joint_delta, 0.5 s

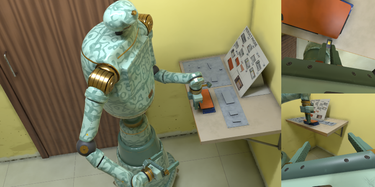R joints -14 38 -9 78 -61 77 -159, 322 -270 912, 46 88 -7, 87 -43 24, 110. L joints 3 -5 -11 103 127 134 -8, 344 156 867, -3 -2 -100, 52 -85 0, 13. Torso joints 460. Base. Camera 741 -1170 2285, -36 64 -68, 92 37 -14

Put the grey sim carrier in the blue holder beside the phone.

R500500500500500500500500 L513509498481522486515496 B500500500
